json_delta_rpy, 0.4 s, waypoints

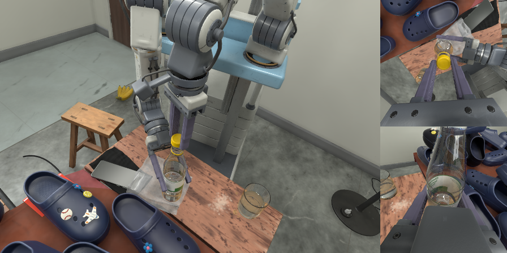R 735 87 850, 63 68 -38, 73 -68 0, 56. L 723 75 1010, 0 0 -100, -54 -84 0, 30. Camera 1042 178 1382, -69 -18 -70, -37 92 12

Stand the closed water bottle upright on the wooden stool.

{"right": {"position": {"x": -0.2, "y": 0.1, "z": 0.4}, "grip": 0.68}, "left": {"position": {"x": -1.4, "y": 0.7, "z": -11.9}, "grip": 0.26}}
